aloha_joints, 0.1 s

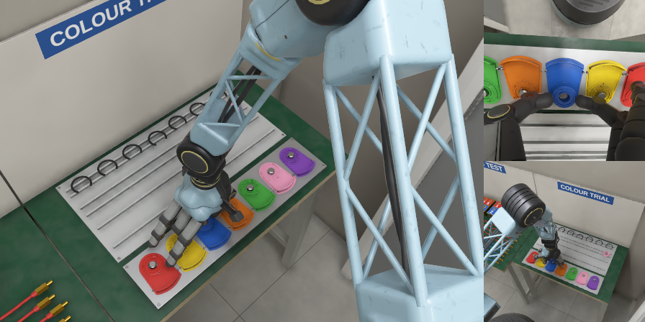R joints 26 50 19 118 -42 19 -71, 603 -87 19, 0 3 -100, -14 99 3, 36, tips 0 -31 158, 30 118 162, 0 29 160, -30 119 162. Torso joints 599. Camera 187 172 951, 44 -38 -81, -58 -81 6
[0.457, 0.865, 0.334, 2.064, -0.738, 0.333, -1.232, 0.24, 0.000, -0.031, 0.158, 0.030, 0.118, 0.162, 0.000, 0.029, 0.160, -0.030, 0.119, 0.162, 0.599]

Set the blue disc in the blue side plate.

[0.450, 0.879, 0.323, 2.058, -0.744, 0.323, -1.228, 0.22, 0.000, -0.030, 0.158, 0.030, 0.118, 0.162, 0.000, 0.027, 0.160, -0.030, 0.119, 0.162, 0.599]
